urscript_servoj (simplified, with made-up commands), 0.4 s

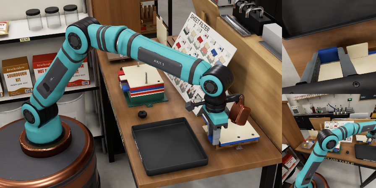R joints 58 33 65 0 81 -48, 544 -782 47, 0 0 -100, 18 98 0, 35. Camera -73 -1692 897, 31 79 -52, 92 -39 -4
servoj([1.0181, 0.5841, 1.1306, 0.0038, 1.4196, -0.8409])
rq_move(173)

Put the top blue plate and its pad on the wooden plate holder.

servoj([1.0176, 0.5860, 1.1341, 0.0034, 1.4157, -0.8404])
rq_move(138)
